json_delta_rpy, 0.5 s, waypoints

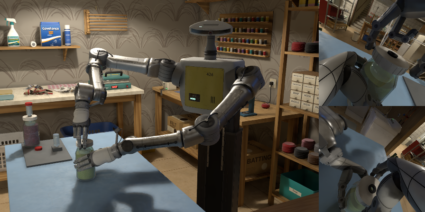R 662 -310 171, -1 -1 -100, 82 58 -2, 85, tips 10 1 134, 25 102 135, 6 102 135, -11 44 71. L 664 -310 82, -7 -86 -50, -100 8 0, 79, tips 11 -2 134, 25 -97 136, 7 -99 135, -11 -98 131. Base. Camera 1655 758 674, -81 -54 -23, -56 83 0

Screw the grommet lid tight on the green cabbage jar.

{"right": {"position": {"x": 2.4, "y": 0.1, "z": 1.7}, "rotation": {"roll": 0.7, "pitch": -0.5, "yaw": 41.2}, "thumb": {"thumb_x": 0.3, "thumb_y": -0.5, "thumb_z": -0.1}, "index": {"index_x": 0.0, "index_y": 0.5, "index_z": 0.5}, "middle": {"middle_x": 0.4, "middle_y": 0.1, "middle_z": 0.0}, "ring": {"ring_x": 0.0, "ring_y": -0.1, "ring_z": -0.4}}, "left": {"position": {"x": 0.3, "y": -0.2, "z": -0.3}, "rotation": {"roll": -0.1, "pitch": 0.0, "yaw": 0.1}, "grip": 0.62, "thumb": {"thumb_x": 0.0, "thumb_y": -31.1, "thumb_z": -2.0}, "index": {"index_x": -1.1, "index_y": 16.2, "index_z": -0.9}, "middle": {"middle_x": -0.1, "middle_y": 8.7, "middle_z": 0.0}, "ring": {"ring_x": 0.1, "ring_y": 4.8, "ring_z": 0.1}}}
